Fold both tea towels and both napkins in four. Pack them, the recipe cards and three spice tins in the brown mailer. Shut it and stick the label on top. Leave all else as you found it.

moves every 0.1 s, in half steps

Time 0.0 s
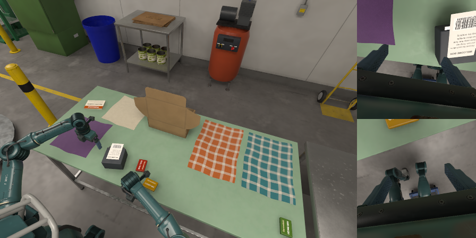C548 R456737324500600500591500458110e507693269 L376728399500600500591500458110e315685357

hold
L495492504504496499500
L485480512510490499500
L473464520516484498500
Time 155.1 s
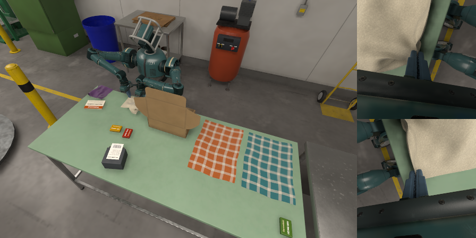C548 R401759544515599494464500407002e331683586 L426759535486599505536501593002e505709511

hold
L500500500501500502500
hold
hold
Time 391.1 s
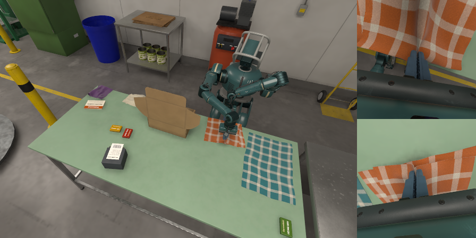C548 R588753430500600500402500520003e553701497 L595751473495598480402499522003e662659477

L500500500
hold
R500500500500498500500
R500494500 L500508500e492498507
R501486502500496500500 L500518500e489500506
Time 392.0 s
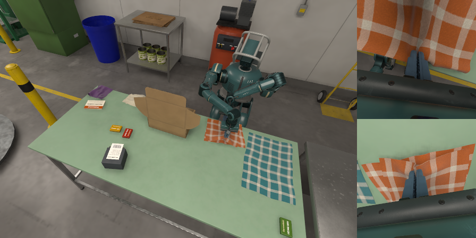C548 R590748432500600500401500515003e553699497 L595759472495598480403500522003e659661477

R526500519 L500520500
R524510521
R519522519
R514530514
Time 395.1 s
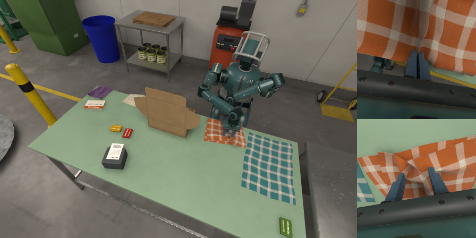C548 R594751435500600500401500516048e552700497 L595760472495598480403500522003e658662476

R479490471509510497500
R477498472510510499500
R481500477506506500500
R491502486
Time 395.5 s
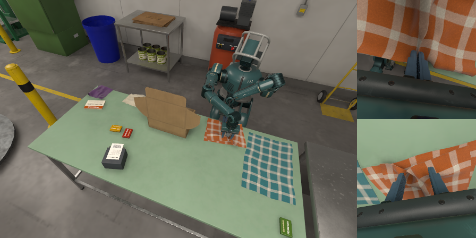C548 R590750430501600507402500522048e559700495 L595760472495598480403500522003e658662476

R496502495500502500500
hold
hold
R500506500504496499494
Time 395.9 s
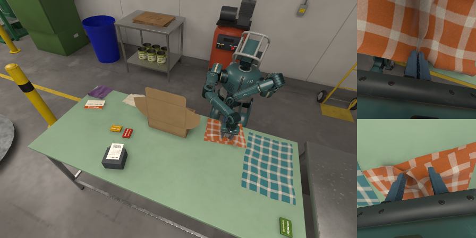C548 R590750429502600507403500523048e559701495 L595760472495598480403500522003e658662477

R499514498510494499500
R499524498514490497500
R500530500514490497500
R501532502510492499500
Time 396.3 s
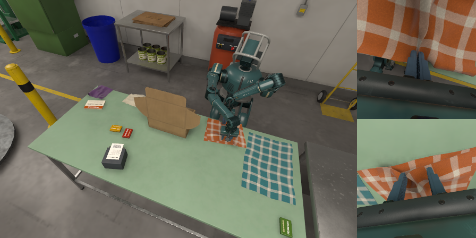C548 R590755429503599515401500517042e566704493 L595760472495598480403500522003e658662477

R501532504
R500526506
R499516504
R501508502
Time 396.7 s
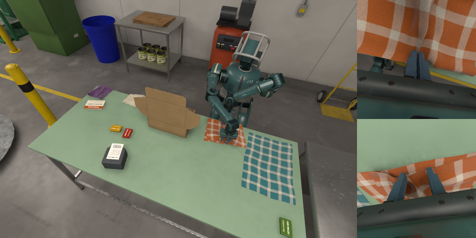C548 R590760430503598517401500515042e566706493 L595760472495598480403500522003e658662476

hold
hold
hold
R500502500
R500504500
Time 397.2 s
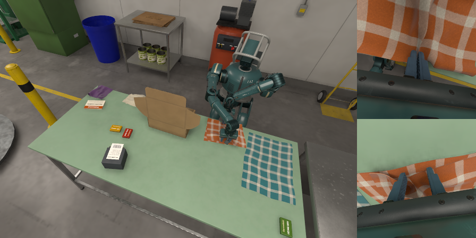C548 R590761430503598517401500515042e566707493 L595760472495598480403500522003e658662476

R501506502
R501508502
R499508503
R498508501
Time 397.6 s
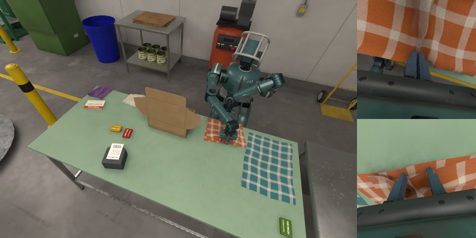C548 R590762431503598517401500515042e565707493 L595760472495598480403500522003e658662476

R500506500
R501506502
R501506502
hold
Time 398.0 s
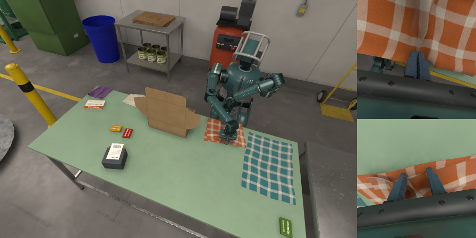C548 R590763431502599517401500515042e564708493 L595760472495598480403500522003e658662476

hold
R500506500500500500493
hold
hold
R500508500
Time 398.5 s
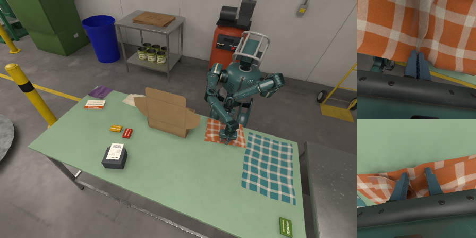C548 R590763431502599517401500515035e564708493 L595760473495598480403500522003e658662476

R500508500502500499494
hold
hold
hold
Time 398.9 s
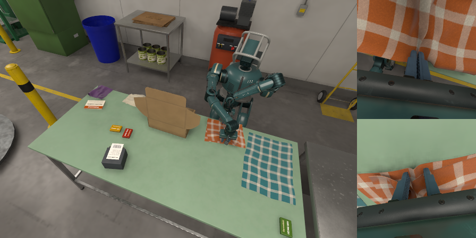C548 R590763431502598517401500515030e565708493 L595760473495598480403500522003e658662476

R500506500500500500493
hold
R500508500
hold
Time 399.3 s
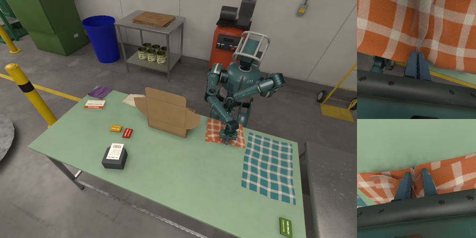C548 R590763431502599517401500515023e564708493 L595760473495598480403500522003e658662476

R501508502500500500494
hold
hold
hold
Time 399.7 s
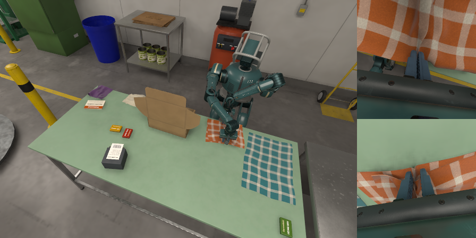C548 R590763431502599516401500515017e564708493 L595760473495598480403500522003e658662476

R500506500502500499494
hold
R500508500
hold
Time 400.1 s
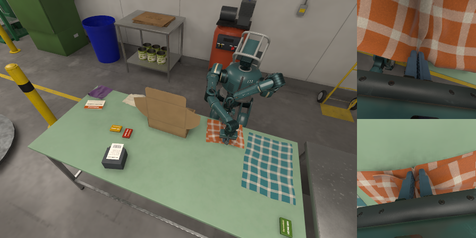C548 R590763431502599517401500515012e564708493 L595760473495598480403500522003e658662476

R500508500500500500494
R500508500500500500494
R498508501
hold
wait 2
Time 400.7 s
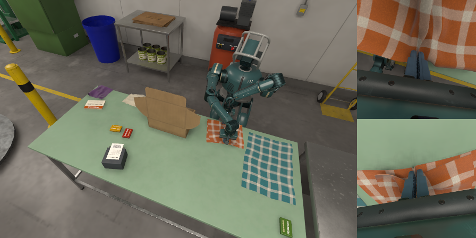C548 R590763431502599516401500515005e564708493 L595760473495598480403500522003e658662476

hold
hold
R498508501502502499500
hold
hold
hold
hold
hold
hold
hold
R498506501
hold
R498508501
hold
hold
hold
hold
hold
hold
hold
hold
hold
hold
hold
hold
R498506501
hold
R498508501
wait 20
L500504500500500500507
L500506500500500500495
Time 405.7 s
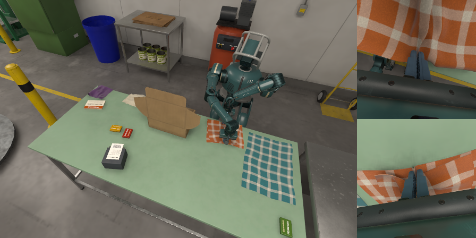C548 R590763431503599517401500516005e564708493 L595760473495598480402499522004e658662476

hold
hold
hold
R498506501
L499500498
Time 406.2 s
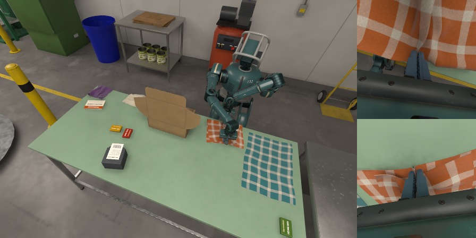C548 R590763431503599517401500516005e564708493 L595761473495598480403500522003e658662477

R498502501 L499498498
R498500501 L500496500
R500498500 L500496500
hold
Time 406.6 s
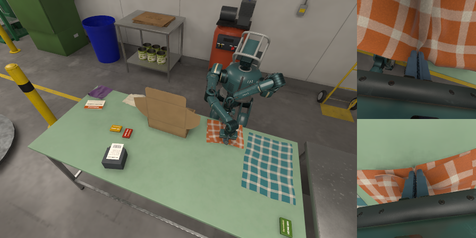C548 R590762431503598517401500516004e564708493 L595760472495598480403500522003e658662476

R500498500
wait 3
R500492500 L500492500
R500484500 L500484500
R500472500 L500472500
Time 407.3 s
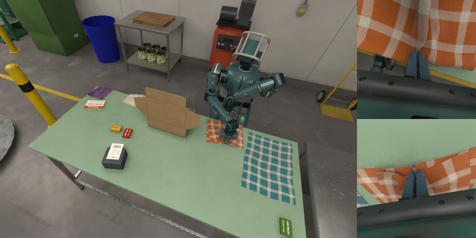C548 R590761431503598517401500516004e564707493 L595758472495598480403500522003e659661477

R500466500 L500466500
R500460500 L500460500
R500458500 L500460500
R500462500 L500462500e512484511
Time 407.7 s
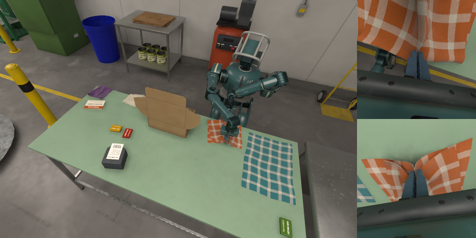C548 R590753431503598517401500516004e565703493 L595750473495598480402499522003e663659477

R500468500 L500466500e510486511
R501480502 L500480500
hold
R500500500
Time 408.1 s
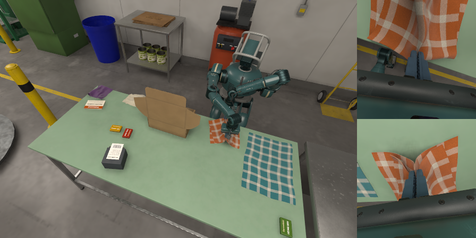C548 R590748431503598517401500516004e566701493 L595746472495598480403499522003e664657478

hold
L500500500
hold
R500490500500498500500 L500490500500498500500
R501472502498498501500 L500474500500494500500
R501450502 L501452502500490500500
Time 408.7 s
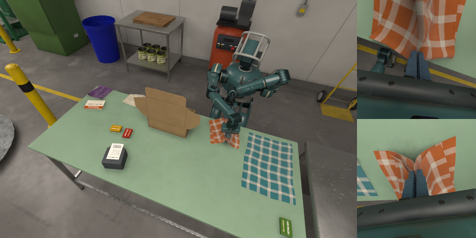C548 R590746431502599517401500515004e566699493 L595743472495598480402499520003e665656479

R498432505498498501500 L503436501499488498500
R498418507496500499500 L505422502499490498500
R498408507492504501500 L507412502500500500500e530474519
R494420508492512501500 L507424502500510500500
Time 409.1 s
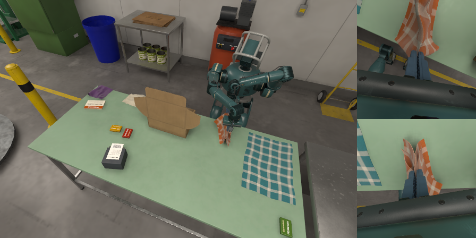C548 R590730432502599513401500516004e567691495 L596728473497598480401500515003e670652482

R492448507494520502500 L510450499500520500500
R487474507496526501500 L511476494500526500500
R484488508498532501500 L513488489502532499500
R480494509500536500500 L515494488501536497500
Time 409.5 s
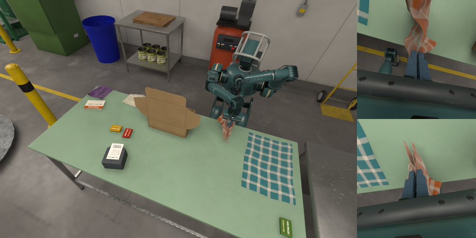C548 R588722434503600509406500533004e562687497 L598720472493598481405500532003e676652480

R476496511500538500500 L519496483501538497500
R474496511500538500500 L521498480502538499500e536514477
R471496514500538500500 L522496478502538499500
R470498513500538500500 L522498478502538499500
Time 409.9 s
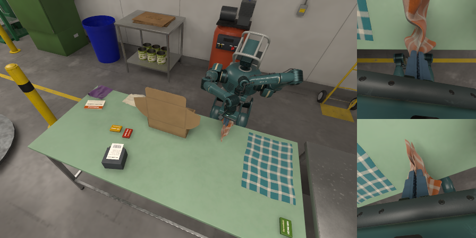C548 R582721436505600508418500557004e555686500 L603720468489598484418500557003e683655475

R470498513500538500500 L523498475502538499500
R472498512500538500500 L520498474500538500500
R473498514500538500500 L519498474499538498500
R474500511500536500500 L515498478501538497500e522520484
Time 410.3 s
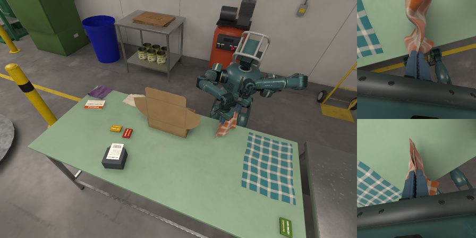C548 R576721438507600506437500578004e547686503 L607719463486598488436500577003e690660470

R478500510500536500500 L513500476502538499500e518520485
R482500510499538498500 L511500477502538499500
R485498512499538498500 L507500476499538498500
R486500514502538499500 L504498475499538498500
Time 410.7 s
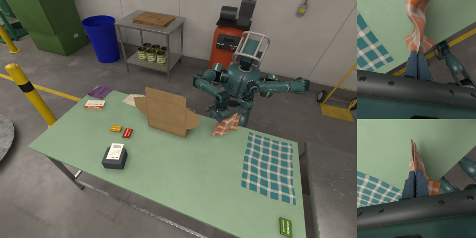C548 R572721441508600503460500592004e541686507 L610719458484598493460500592002e693665467

R488500515502538499500 L504500475499538498500
R490500519499538498500 L503500473501538497500
R492498520499536498500 L500500470501538497500
R493498524502538499500 L498500469499538498500e492514490
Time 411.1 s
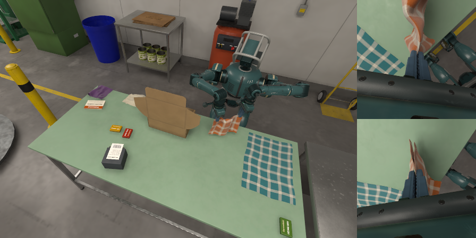C548 R570720444510600501486501599004e536686510 L610719452484599498486500599002e693670463

R496500525502538499500 L497500467499538498500
R499500526500538500500 L497498467499538498500
R499500526499536498500 L494500466500536500500
R500500525501536497500 L492500467500536500500
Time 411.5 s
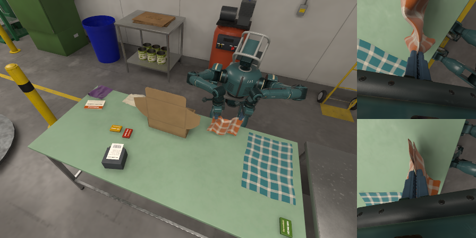C548 R569720449510600498513500599004e531686515 L610719445485599502513500599002e691673461

R500500523501534497500 L491500469499534498500
R501502521502528499500 L493500475499528498500
R502500516500520500500 L495500480500520500500
R503500509500512500500 L496500489500514500500
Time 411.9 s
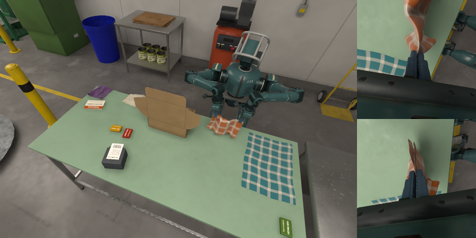C548 R569720453510599497533500594004e527686518 L608719440486599505533500594002e687676459

R501498504500506500500 L498500494
R500500500 L499500498
hold
hold
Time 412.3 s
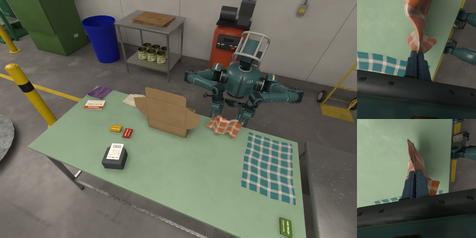C548 R570720454510599496536500593004e527686519 L608719439487599505536500593002e686677459

hold
hold
hold
hold
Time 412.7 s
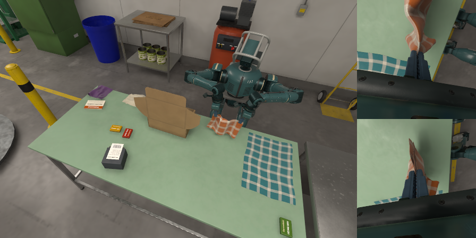C548 R570720454510599496536500593004e527686519 L608719439487599505535500594002e686677459

hold
hold
hold
hold
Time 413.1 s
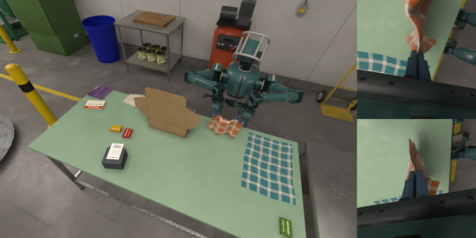C548 R570720454510599496536500593004e527686519 L608719439487599505535500594002e686677459

hold
hold
hold
hold
R495500491492500503500 L495500491492500503500e502490506
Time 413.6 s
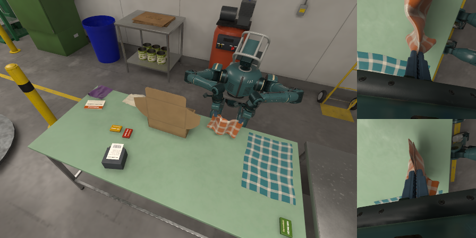C548 R570720454510599496536500593004e527686519 L608719439487599505535500594002e686677459

R490500482483500506500e493492511 L490500482483500506500
R485502476475500509500 L485502476476500511500
R484504472470500513500 L486504471470500513500
R483508470467500514500 L485506469467500514500
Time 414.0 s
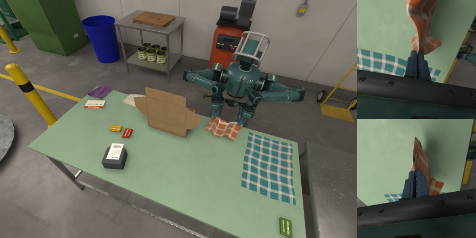C548 R567721448502598478535520592004e525685521 L605720434480597487535520592002e688675460

R486506473466500512500 L486506471465500514500
R488508477466502512500 L488508477467500514500
R491512480467502514500 L491512480467500514500
R493518486470500513500 L493516486470500511500e519492506
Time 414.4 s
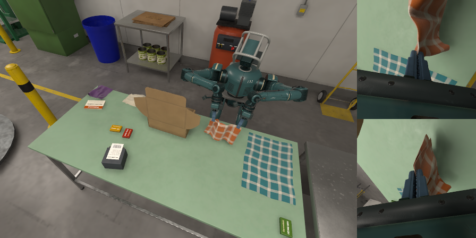C548 R564723444493589455532544584004e521686526 L603722429471589464531544584002e692674460

R495524491475500509500 L495522491474500509500
R497532497485500505500 L497532499485500505500
R502540506494500502495 L502540506
R511530524 L510530522
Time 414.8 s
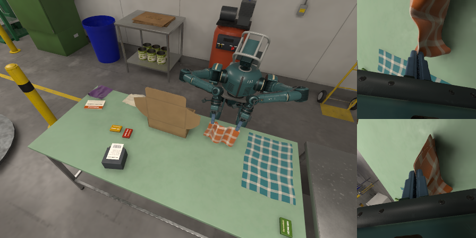C548 R564730444491584447531553579003e518689528 L603729429469584456530553579002e694674460

R518516545 L519516542
R521506560e488492526 L526504561e526484512
R526506567 L528504567e524480515
R524512563502500499500 L526510561
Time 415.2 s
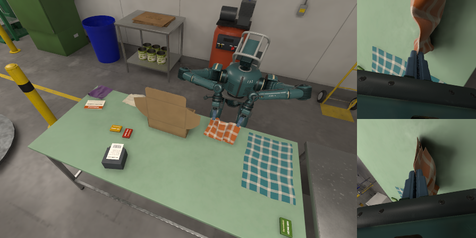C548 R569731456491584447530553579003e516689533 L608730441468584456530553579002e699672462

R522518556504500499500 L522518556504500499500
R520526552506500498500 L520526552506500498500
R520530550506500498500 L520530550
R517534549506500498500 L519534548504500499500
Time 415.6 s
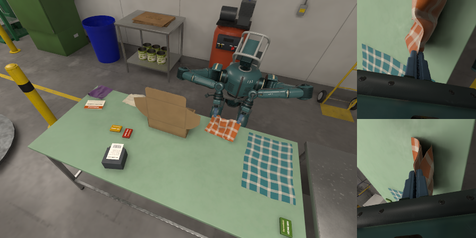C548 R573737467492586449531551580003e514690535 L612736452469585458530551581002e701672463

R516536545506500498500 L518536545506500498500
R517540543 L517540543e497502497
R516544541504500499500 L516542541504502499500e493502498
R515546542506500498500 L516544541506502498500
